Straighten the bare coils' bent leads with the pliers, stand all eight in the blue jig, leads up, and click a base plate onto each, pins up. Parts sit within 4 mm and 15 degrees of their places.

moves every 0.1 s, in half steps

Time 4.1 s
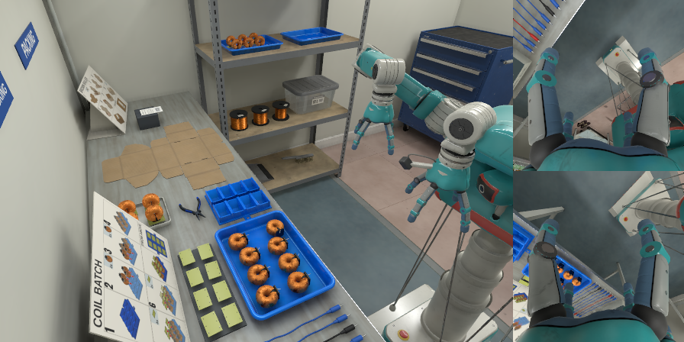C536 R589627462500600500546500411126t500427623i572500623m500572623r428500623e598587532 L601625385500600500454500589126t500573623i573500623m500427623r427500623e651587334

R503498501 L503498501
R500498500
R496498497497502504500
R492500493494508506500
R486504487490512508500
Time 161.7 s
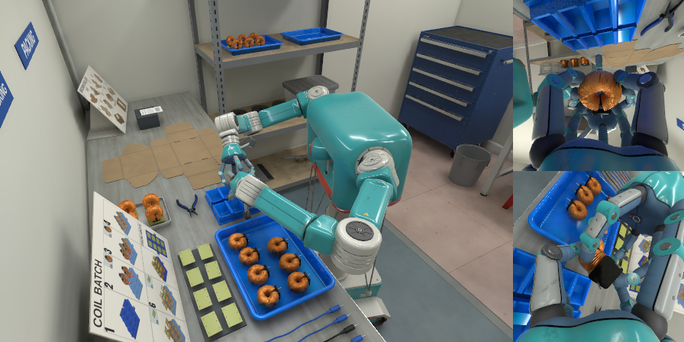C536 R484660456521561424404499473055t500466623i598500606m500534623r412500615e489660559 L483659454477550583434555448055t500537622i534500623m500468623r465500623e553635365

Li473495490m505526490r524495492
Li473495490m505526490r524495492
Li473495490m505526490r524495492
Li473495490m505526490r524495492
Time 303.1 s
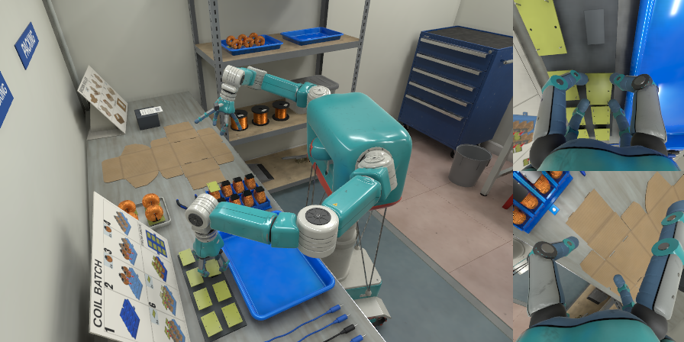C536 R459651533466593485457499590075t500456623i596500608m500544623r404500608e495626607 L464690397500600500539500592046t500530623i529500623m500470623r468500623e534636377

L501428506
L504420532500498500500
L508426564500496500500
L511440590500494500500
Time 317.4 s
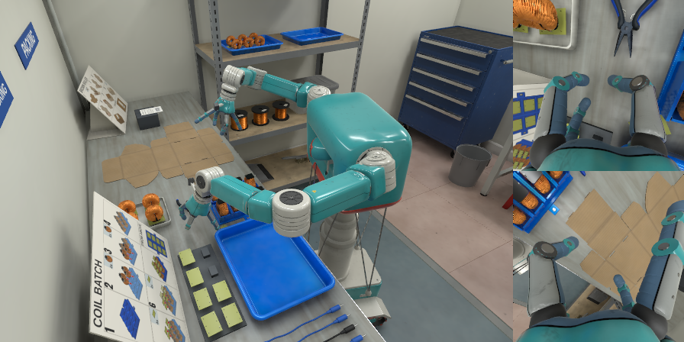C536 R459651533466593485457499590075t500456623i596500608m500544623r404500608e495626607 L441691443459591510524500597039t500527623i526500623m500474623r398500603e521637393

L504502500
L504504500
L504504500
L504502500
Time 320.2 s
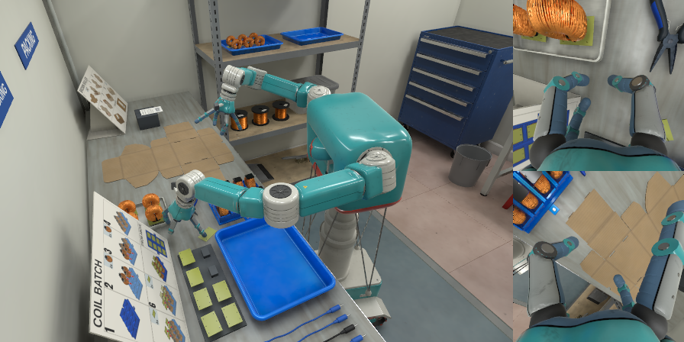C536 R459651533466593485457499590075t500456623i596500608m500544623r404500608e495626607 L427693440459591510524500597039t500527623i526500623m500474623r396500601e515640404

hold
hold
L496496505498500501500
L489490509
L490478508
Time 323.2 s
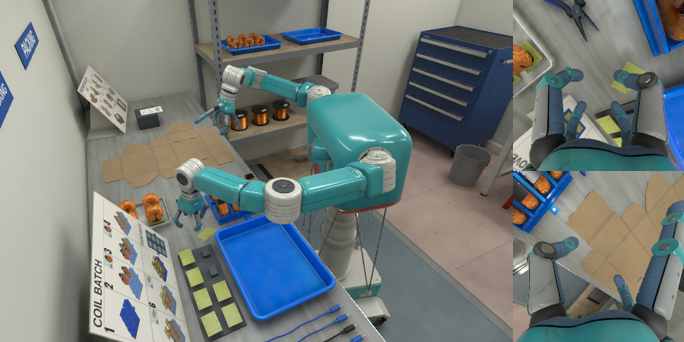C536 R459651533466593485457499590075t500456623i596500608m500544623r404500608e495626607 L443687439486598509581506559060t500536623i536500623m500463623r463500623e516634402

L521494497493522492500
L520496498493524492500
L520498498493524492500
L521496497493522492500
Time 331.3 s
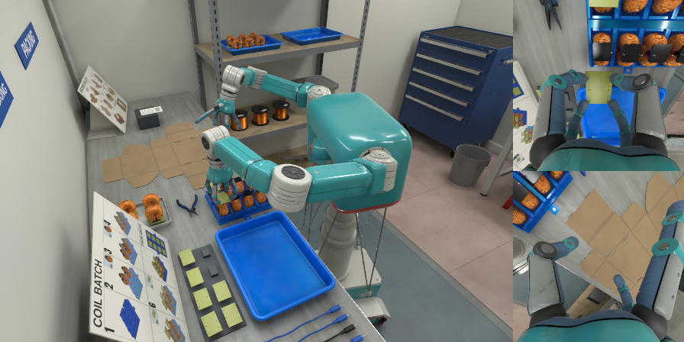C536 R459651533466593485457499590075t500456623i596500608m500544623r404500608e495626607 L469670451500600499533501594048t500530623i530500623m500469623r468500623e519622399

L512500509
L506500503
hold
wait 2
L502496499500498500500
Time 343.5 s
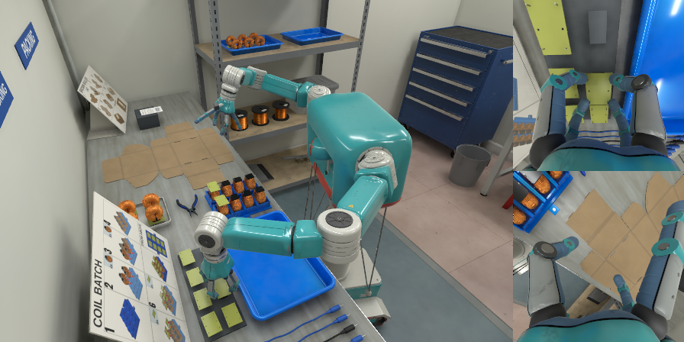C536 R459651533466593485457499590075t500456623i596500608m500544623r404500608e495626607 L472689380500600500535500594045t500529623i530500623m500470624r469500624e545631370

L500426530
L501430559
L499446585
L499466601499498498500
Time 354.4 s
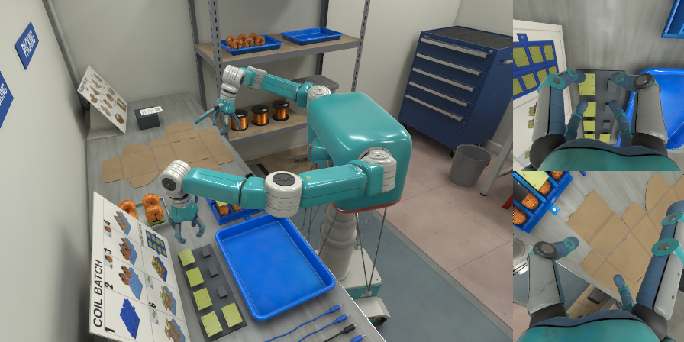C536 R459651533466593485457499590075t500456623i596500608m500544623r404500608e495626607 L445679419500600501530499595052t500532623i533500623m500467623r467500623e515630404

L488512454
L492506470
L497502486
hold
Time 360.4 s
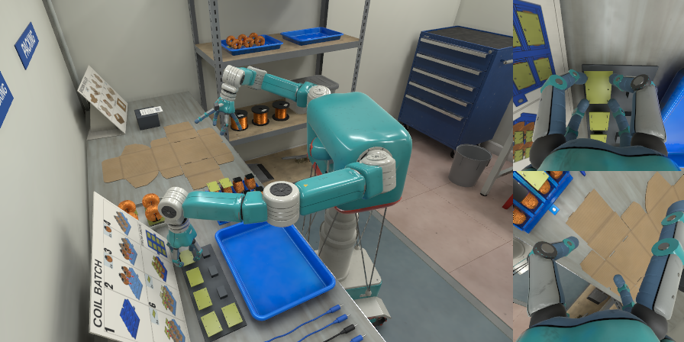C536 R459651533466593485457499590075t500456623i596500608m500544623r404500608e495626607 L442695409500600500532500595046t500529623i530500623m500470623r470500623e515638403

Lr515500495
Li487500496
hold
L502494499
L502482499
L501466502
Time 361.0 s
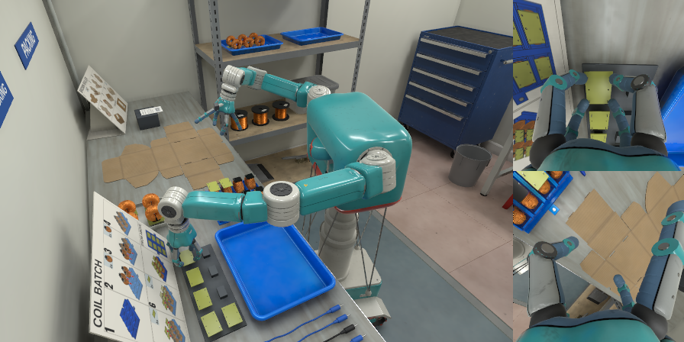C536 R459651533466593485457499590075t500456623i596500608m500544623r404500608e495626607 L443694409500600500532500595046t500529623i530500623m500470623r470500623e515638403

L501448502
L505434504
L518424520
L535422542
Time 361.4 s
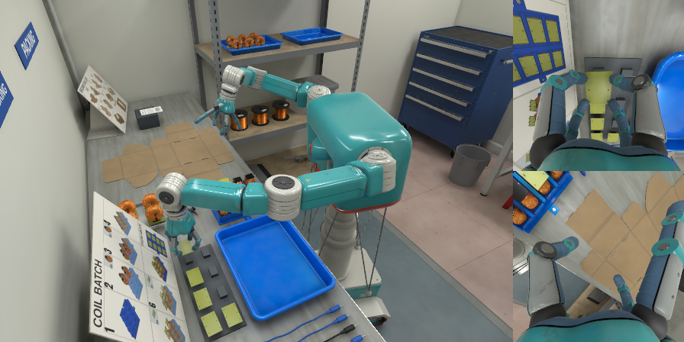C536 R459651533466593485457499590075t500456623i596500608m500544623r404500608e495626607 L443683410500600500532500595046t500529623i530500623m500470623r470500623e516631402

L551438563
L560456576
L566468582
L567472584502502499500
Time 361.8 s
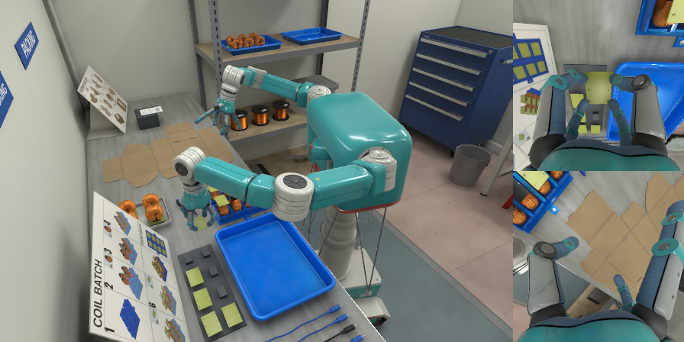C536 R459651533466593485457499590075t500456623i596500608m500544623r404500608e495626607 L456671426499600500532501595046t500529623i530500623m500470623r470500623e521625394

L568480586
L567488584
L567496584
L564500579
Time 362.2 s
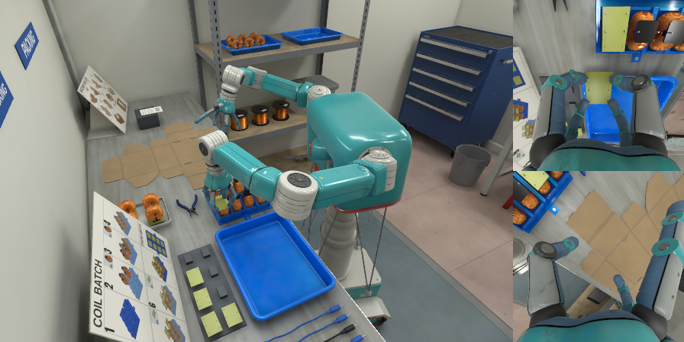C536 R459651533466593485457499590075t500456623i596500608m500544623r404500608e495626607 L470669444500600500533500595046t500529623i530500623m500470623r470500623e522623393

L557502569
L546500559
L532500542
L521500525
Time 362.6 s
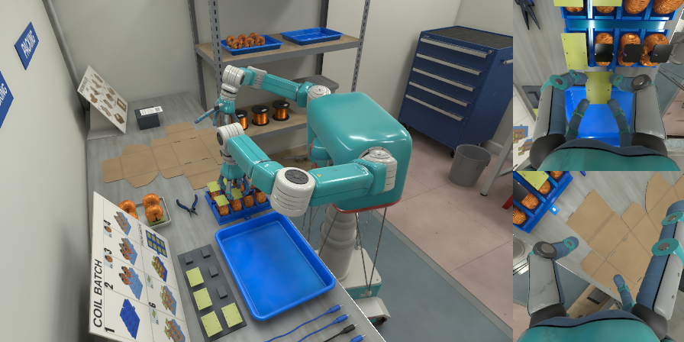C536 R459651533466593485457499590075t500456623i596500608m500544623r404500608e495626607 L480669456500600500533500595046t500529623i530500623m500470623r470500623e521622396

L511498512
hold
hold
L502498499
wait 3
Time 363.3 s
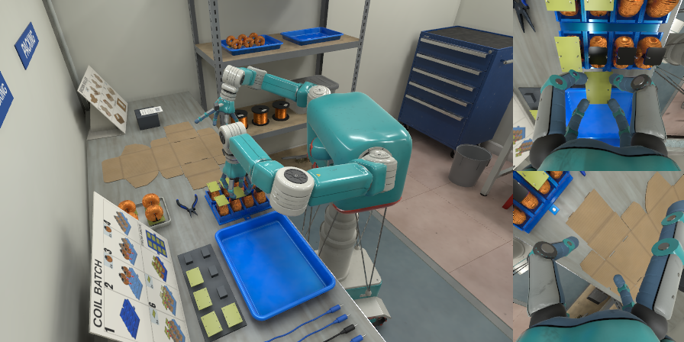C536 R459651533466593485457499590075t500456623i596500608m500544623r404500608e495626607 L481670458500600500533500595046t500529623i530500623m500470623r470500623e520622397

L493506516500502500500e491498516
L485516531500504500500
L484524536498504501500
L486526533500504500500
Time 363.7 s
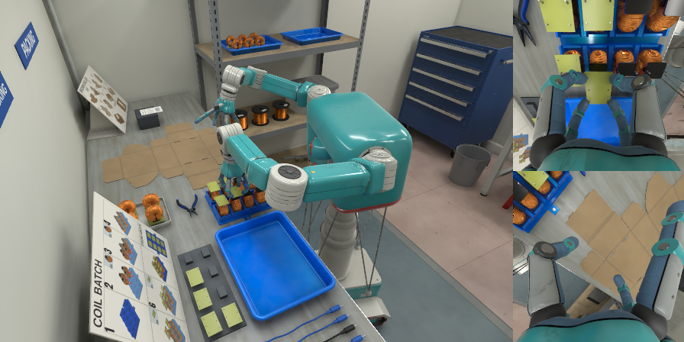C536 R459651533466593485457499590075t500456623i596500608m500544623r404500608e495625607 L478674464500600500535500594046t500529623i530500623m500470623r470500623e518623402

L491522521
L495516512
L498508505
hold
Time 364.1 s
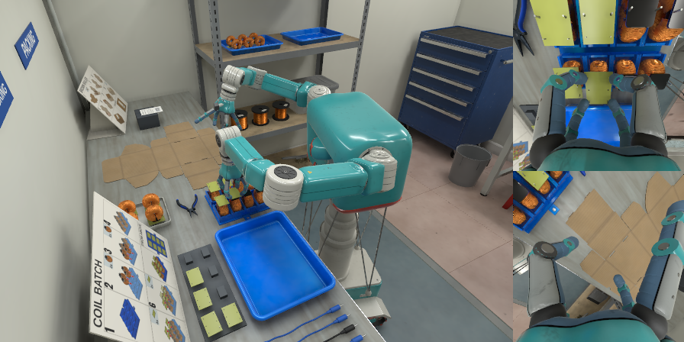C536 R459651533466593485457499590075t500456623i596500608m500544623r404500608e495625607 L476677466500600500536500593046t500529623i530500623m500470623r470500623e516625405

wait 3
L503498501
L503500501
L503502501
L503504501
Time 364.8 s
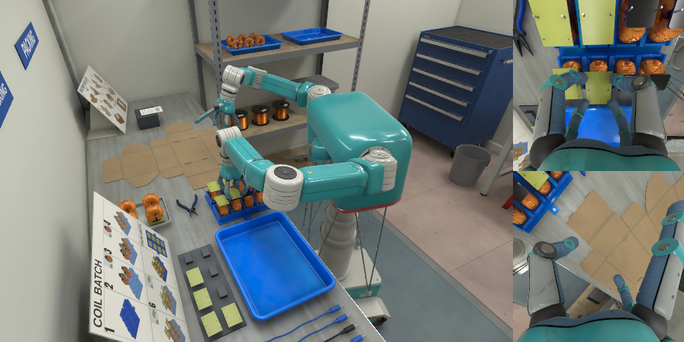C536 R459651533466593485457499590075t500456623i596500608m500544623r404500608e495625607 L477678466500600500536500593046t500529623i530500623m500470623r470500623e516626405

L502506499
L502506499
L503504501
L503504501
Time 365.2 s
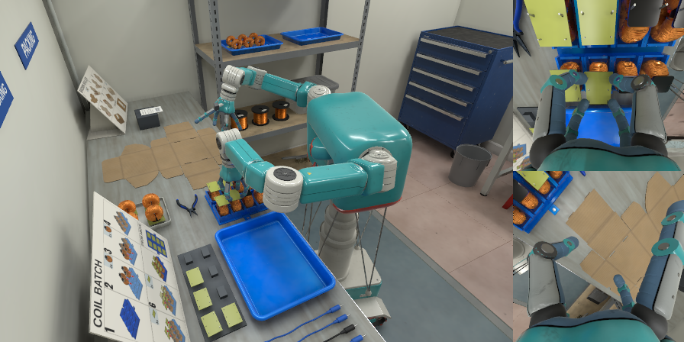C536 R459651533466593485457499590075t500456623i596500608m500544623r404500608e495625607 L477680466500600500536500593046t500529623i530500623m500470623r470500623e516627404

L503506501
L500506500
L500506500
L503504501
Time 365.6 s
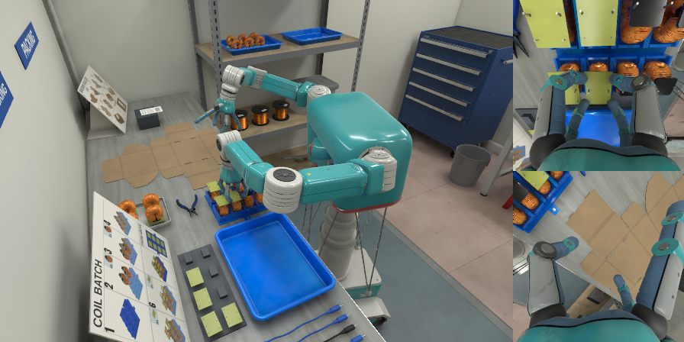C536 R459651533466593485457499590075t500456623i596500608m500544623r404500608e495625607 L477681466500600500536500593046t500529623i530500623m500470623r470500623e516627404

L503496501
hold
L500498500
hold
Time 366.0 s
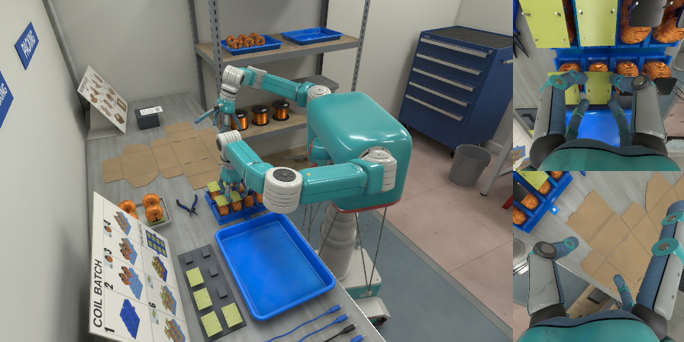C536 R459651533466593485457499590075t500456623i596500608m500544623r404500608e495625607 L477681466501600500536500593046t500529623i530500623m500470623r470500623e515627404

hold
hold
L503502501
L504506503
L504510503
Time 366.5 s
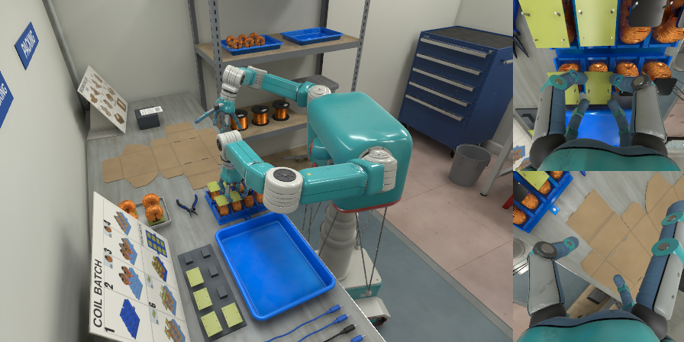C536 R459651533466593485457499590075t500456623i596500608m500544623r404500608e495625607 L477681466500600500536500593046t500529623i530500623m500470623r470500623e516628404

L504516503
L503520501
L503524501
L503528501
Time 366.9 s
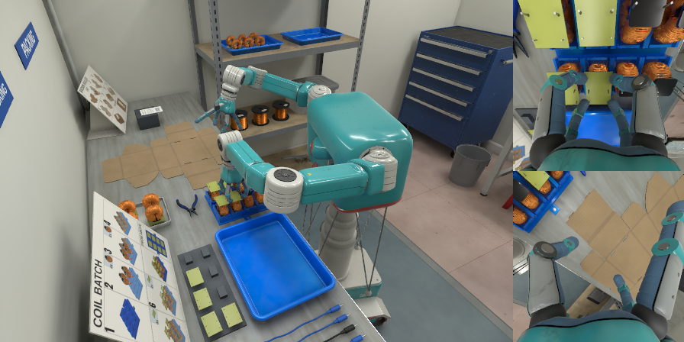C536 R459651533466593485457499590075t500456623i596500608m500544623r404500608e495625607 L477681466499600500535500594046t500529623i530500623m500470623r470500623e515628404

L503532501
hold
hold
L501522502
L501514502
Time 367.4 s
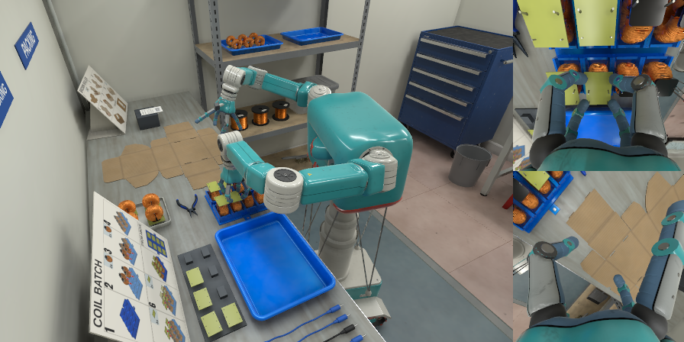C536 R459651533466593485457499590075t500456623i596500608m500544623r404500608e495626607 L477682466500600500535500594045t500529623i530500623m500470622r469500622e515628404

L501508502
L502500504
hold
L502500504
hold
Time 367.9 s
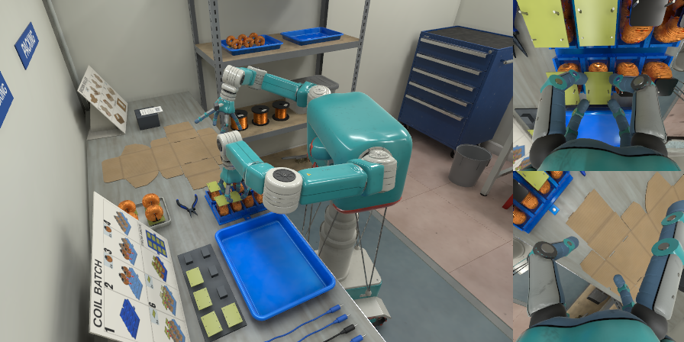C536 R459651533466593485457499590075t500456623i596500608m500544623r404500608e495625607 L477682466500600499535500594046t500529623i530500623m500470623r470500623e515628405

hold
L501498502500500500500
hold
hold
hold
L503498501500500500500
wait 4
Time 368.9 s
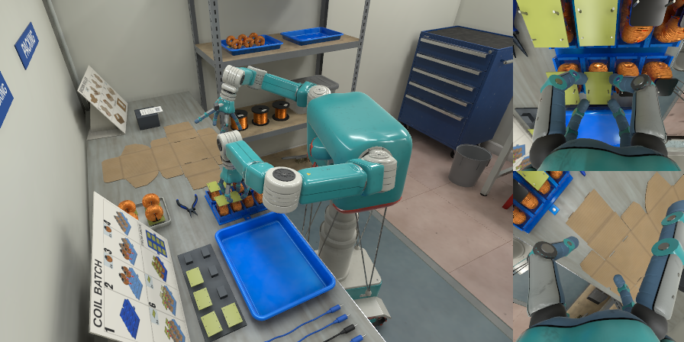C536 R459651533466593485457499590075t500456623i596500608m500544623r404500608e495625607 L477682466500600499535501594045t500529623i530500623m500470623r470500623e515628405

Lt500493498i489500497m500513497r513500497
Lt500498499i495500499m500506499r506500499
Lt500503500i501500500m500499500r499500500
L500498500t500504500i503500500m500497500r497500500
Lt500504500
Lt500503500i504500500m500497500r497500500
Li502500500
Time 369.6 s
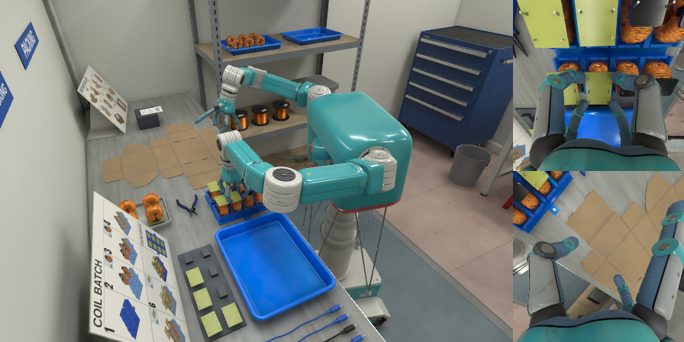C536 R459651533466593485457499590075t500456623i596500608m500544623r404500608e495625607 L477682466501600499535501594053t500533623i533500623m500467623r467500623e515628405

Lt500500501i501500500
L503488501t500499500i499500500m500500501
L503476501503500501500t500497499i495500499m500504499r505500499
L503458494t500499500i499500500m500501500r501500500
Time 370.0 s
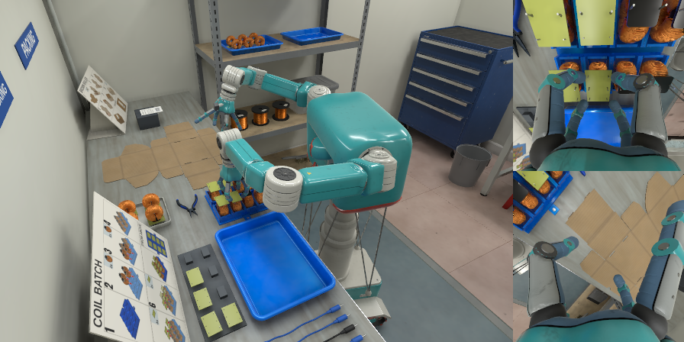C536 R459651533466593485457499590075t500456623i596500608m500544623r404500608e495625607 L477679466501600500535500594050t500532623i532500623m500468623r468500623e516627405

L503444480t500501500
L503452452m500498501
L505478417t500501500
L506496396m500499500
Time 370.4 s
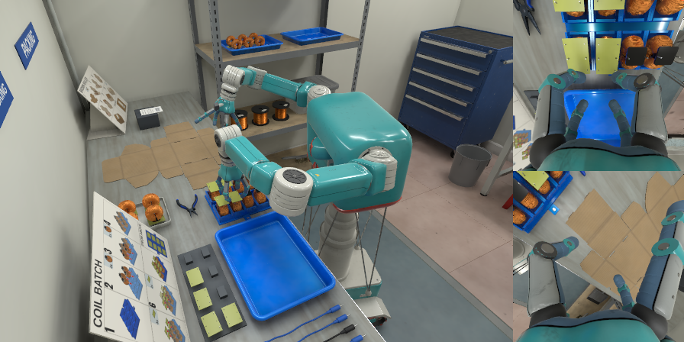C536 R459651533466593485457499590075t500456623i596500608m500544623r404500608e495625607 L477671453500600500535500594052t500533623i532500623m500467623r468500623e520623397

L508502390500498500500
L507502393
L507502393
L507502393
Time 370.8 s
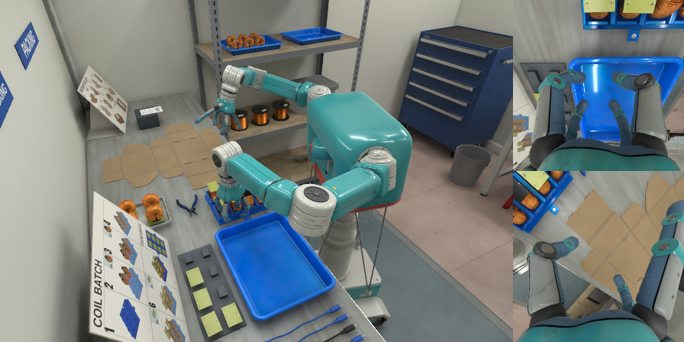C536 R459651533466593485457499590075t500456623i596500608m500544623r404500608e495625607 L479672430500600501535499594052t500533623i532500623m500467623r467500623e531624382

L505502394500498500500
L505502394
L507504393e549494464
L507506393498498501500e550498466
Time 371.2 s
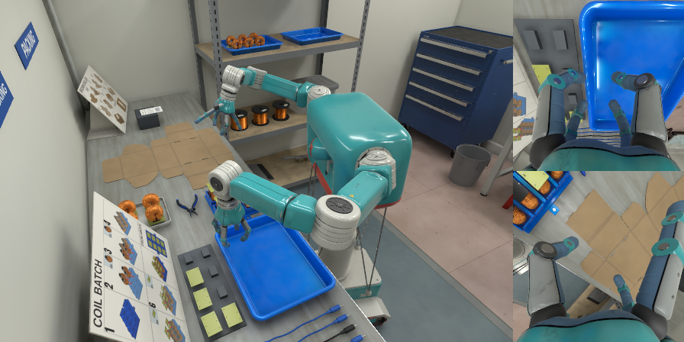C536 R459651533466593485457499590075t500456623i596500608m500544623r404500608e495626607 L480674407500600501534499594053t500533623i532500623m500467623r467500623e542624373

L505508394e544502471
L505512394
L506518396
L507520398
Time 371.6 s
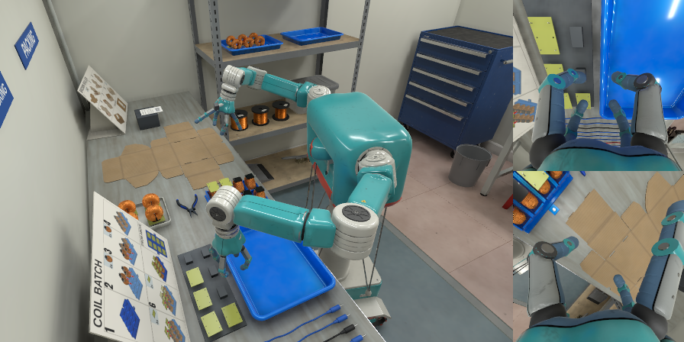C536 R459651533466593485457499590075t500456623i596500608m500544623r404500608e495626607 L480677384500600500533500594053t500533623i532500623m500467623r467500623e551625367

L506520399
L505518410
L507514425
L504510445
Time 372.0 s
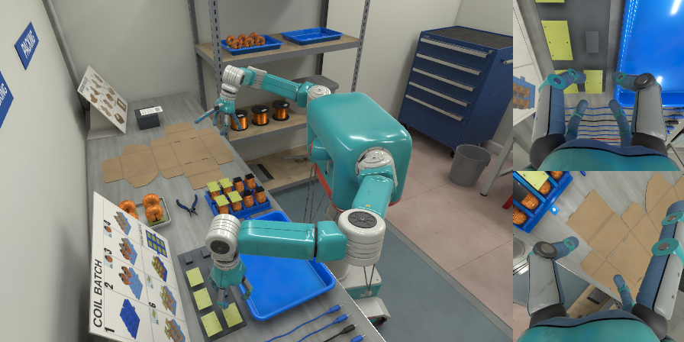C536 R459651533466593485457499590075t500456623i596500608m500544623r404500608e495626607 L481682366500600500533500594053t500533623i532500623m500467623r467500623e554628365

L503506464
L501502481
hold
hold
hold
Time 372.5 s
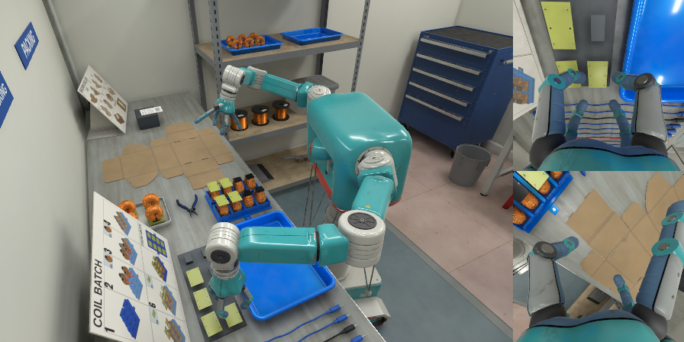C536 R459651533466593485457499590075t500456623i596500608m500544623r404500608e495626607 L481682362500600500533500594053t500533623i532500623m500467623r467500623e554629365

L503498501
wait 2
L502500499t500501500i502500500m500499500r498500500
L500516500t500504500i504500500m500496500r496500500
L499534498499502498500
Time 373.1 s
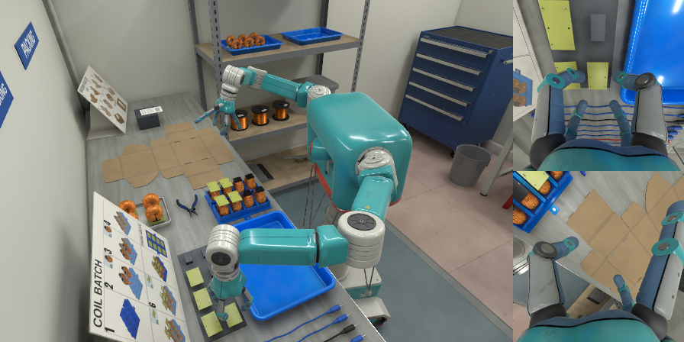C536 R459651533466593485457499590075t500456623i596500608m500544623r404500608e495626607 L481685362500600500533500594057t500535623i535500623m500465623r465500623e554629365

L501544497i503500500
L501542497
L502534499
L500520500
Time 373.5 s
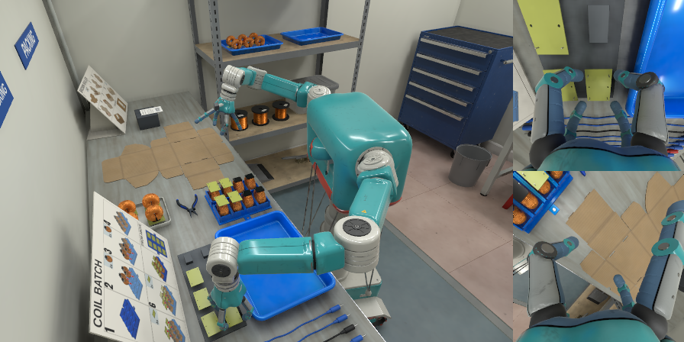C536 R459651533466593485457499590075t500456623i596500608m500544623r404500608e495626607 L481694362501600500534500594060t500537623i536500623m500463623r464500623e553633365

L501508502
hold
hold
L502496499
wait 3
Lt500492500i492500500m500508500r505500500
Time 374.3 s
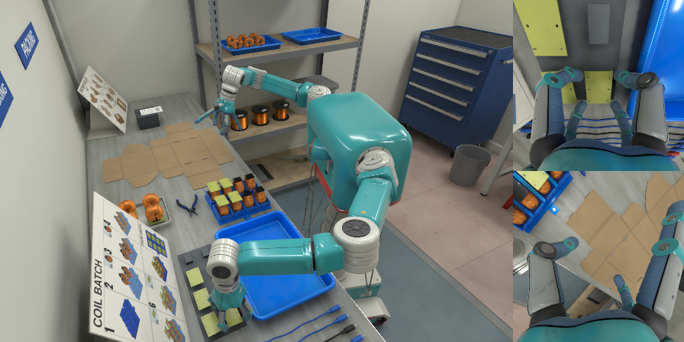C536 R459651533466593485457499590075t500456623i596500608m500544623r404500608e495626607 L481695362500600500534500594060t500537623i537500623m500463623r464500623e553634365

Lt500490500i490500500m500510500
Lt500495500i495500500m500505500r505500500
Lt500496500i495500500m500505500r505500500
Lt500498499i498500499m500503499r502500499
Lt500494499i492500498m500508498r507500498
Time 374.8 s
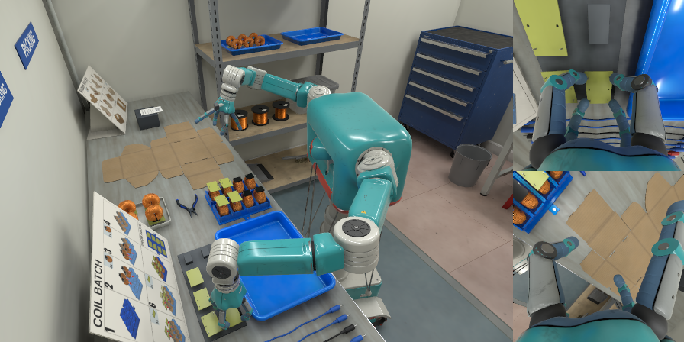C536 R459651533466593485457499590075t500456623i596500608m500544623r404500608e495626607 L481695362500600500534500594046t500530623i531500623m500470624r468500623e553634365

Lt500491497i487500496m500513496r513500496
Lt500491497i486500495m500514495r514500496
hold
hold
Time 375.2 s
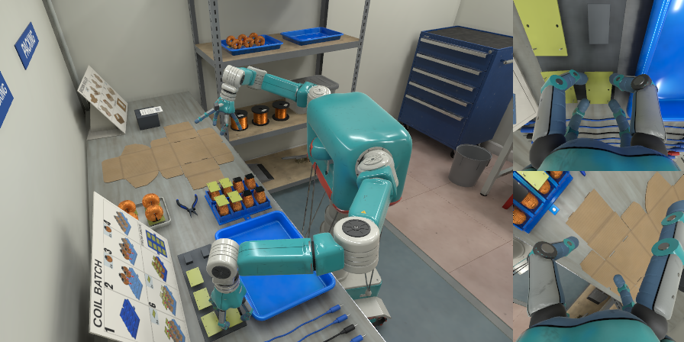C536 R459651533466593485457499590075t500456623i596500608m500544623r404500608e495626607 L481695362500600500534500594045t500530623i530500623m500471623r468500623e553634365

L503482501i487500496
L502466499
L500446500
L501436506
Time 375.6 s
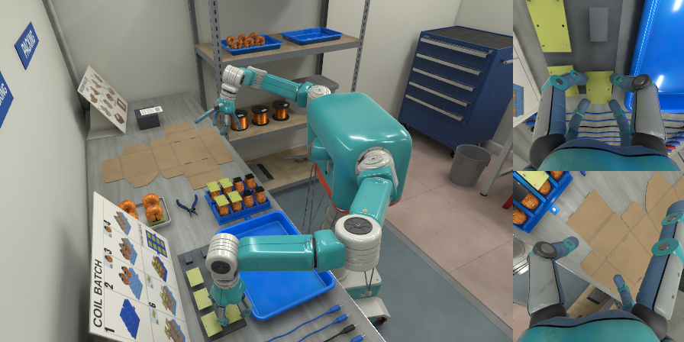C536 R459651533466593485457499590075t500456623i596500608m500544623r404500608e495626607 L481689362500600500534500594045t500530623i529500623m500471623r468500623e554631365

L501428531
L503432560
L504450585e498474505
L502468599e489482509
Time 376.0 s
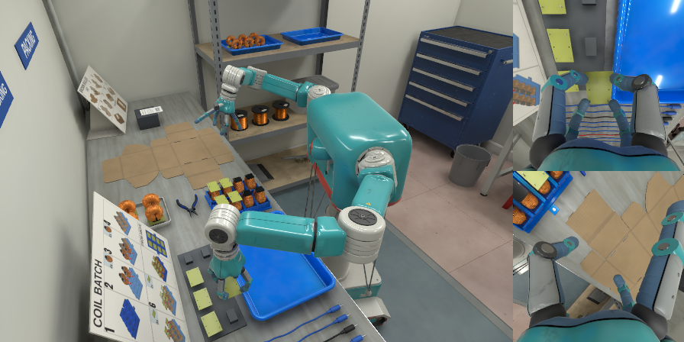C536 R459651533466593485457499590075t500456623i596500608m500544623r404500608e495625607 L481676373500600499534500594045t500530623i529500623m500471623r468500623e554626366

L502478606e483486511
L501482609
L501482609
L503482608501498502500
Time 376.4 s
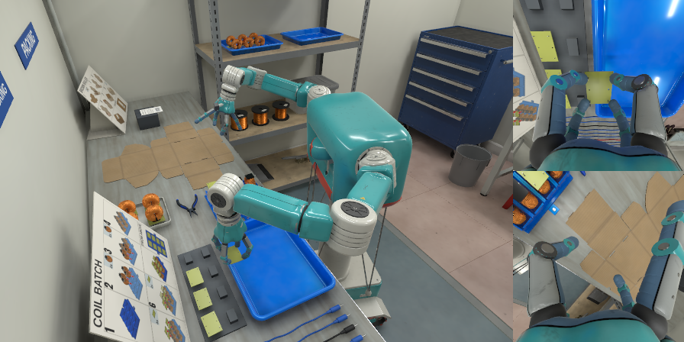C536 R459651533466593485457499590075t500456623i596500608m500544623r404500608e495626607 L481672396500600499534500594045t500530623i529500623m500471623r468500623e548623369

L503480608
L503482608
L503486608
L503490608
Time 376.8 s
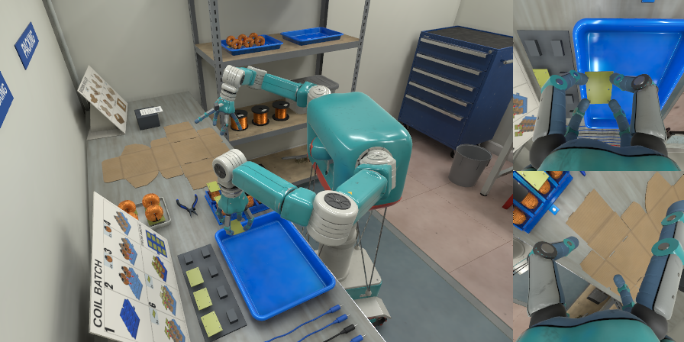C536 R459651533466593485457499590075t500456623i596500608m500544623r404500608e495626607 L482669419500600500533501594045t500530623i529500623m500471623r468500623e539623375

L503492608
L503496608e448490554
L503498608
L503500608
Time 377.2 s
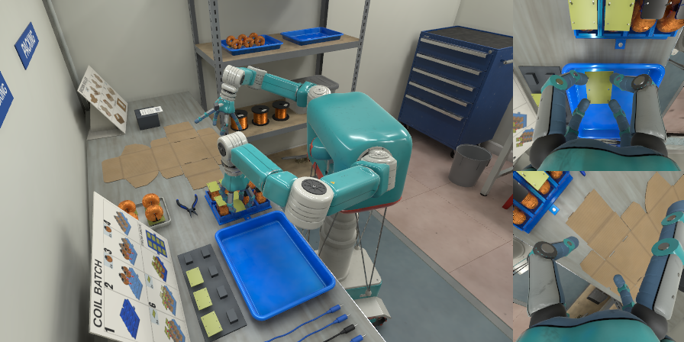C536 R459651533466593485457499590075t500456623i596500608m500544623r404500608e495625607 L482668442500600499533501594045t500530623i529500623m500471623r468500623e528621386

L503502608
L502500606
L502500606
L502500604
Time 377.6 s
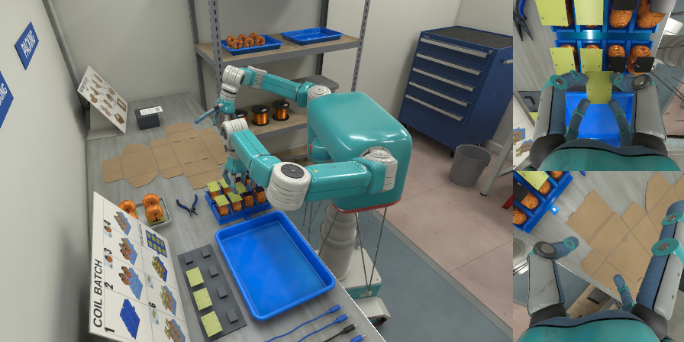C536 R459651533466593485457499590075t500456623i596500608m500544623r404500608e495625607 L482669466500600500533500594045t500530623i529500623m500471623r468500623e518621403

L503500588
L503500571
L503500551
L501498531
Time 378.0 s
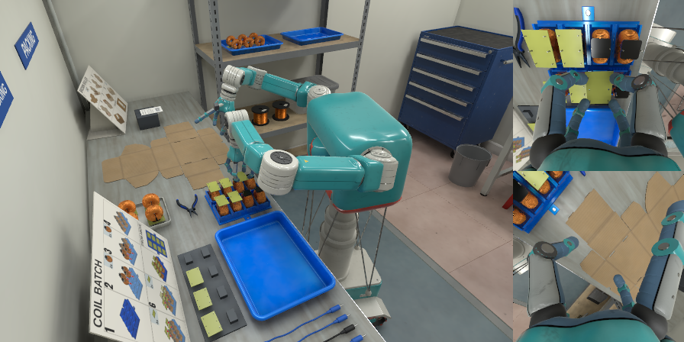C536 R459651533466593485457499590075t500456623i596500608m500544623r404500608e495625607 L482670481500600499533501594045t500530623i529500623m500471623r468500623e513621416

L502496515
hold
hold
hold
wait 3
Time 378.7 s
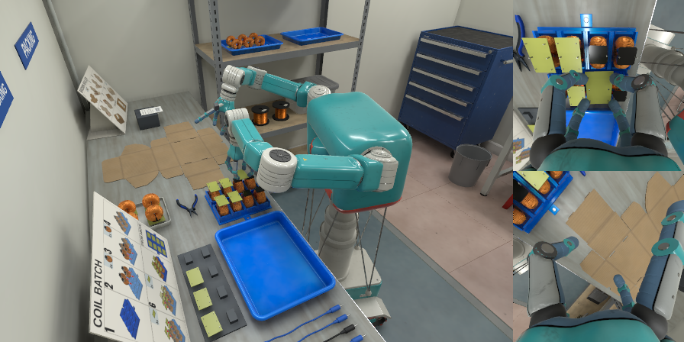C536 R459651533466593485457499590075t500456623i596500608m500544623r404500608e495625607 L482670483500600500533500594045t500530623i529500623m500471623r468500623e512621417

L493506516500502500500
L483516532500504500500
L480524538500504500500
L483526535500504500500
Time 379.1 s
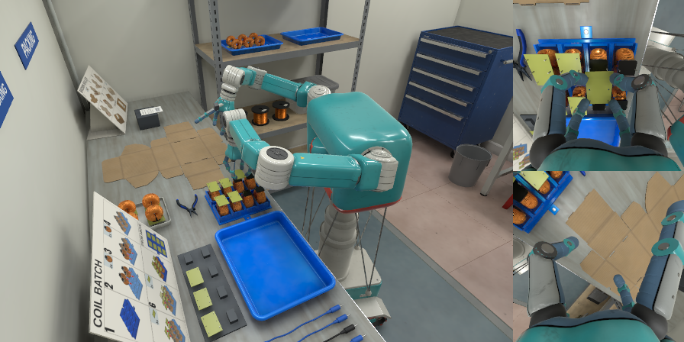C536 R459651533466593485457499590075t500456623i596500608m500544623r404500608e495625607 L480673488500600500535500594045t500530623i529500623m500471623r468500623e511623423

L490524524
L496516514
L498506505
L501500502
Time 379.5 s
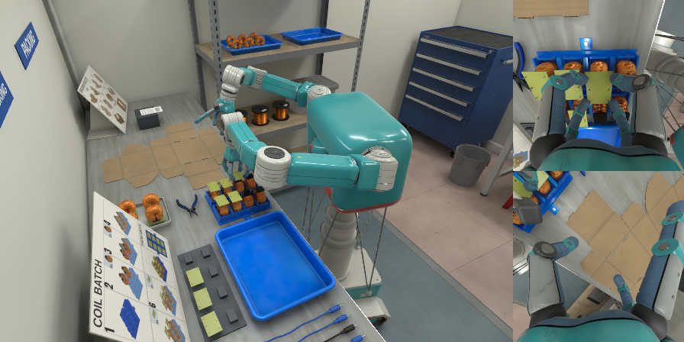C536 R459651533466593485457499590075t500456623i596500608m500544623r404500608e495625607 L478677492500600500536500593045t500530623i529500623m500471623r468500623e510626427

hold
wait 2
L503498501
L503500501
L502502499
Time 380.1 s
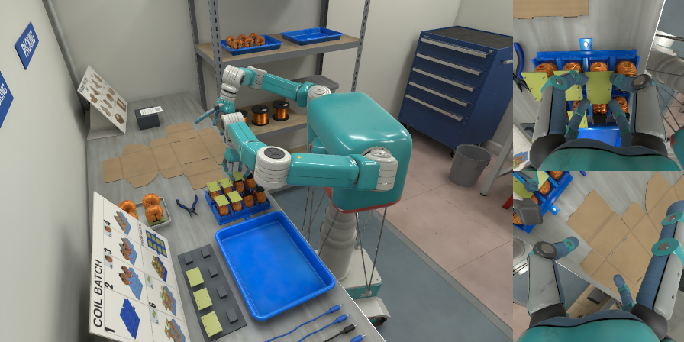C536 R459651533466593485457499590075t500456623i596500608m500544623r404500608e495625607 L478678492500600500536500593045t500530623i529500623m500471623r468500623e510626427

L502504499
L503506501
L503506501
L502506499
